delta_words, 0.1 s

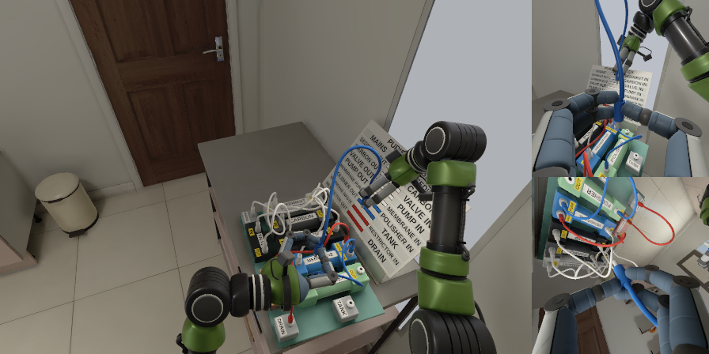R 235 537 482, -62 79 -3, -47 -40 -79, 0, tips 0 -7 126, 12 14 132, -12 -2 126. L 115 511 335, 70 4 71, 71 6 -70, 4, tips 0 10 125, 12 -10 130, -12 -12 131. Base. Camera 1757, 1 70 72, 100 -1 0

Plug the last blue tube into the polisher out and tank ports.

R right 25 down 64 near 15 cw 1 tipright 2t500520483i500475484m500492493 L right 20 down 60 near 36 tipnear 1 cw 3 tipright 1 close 4t500482486i500519488m500519488 B500500500
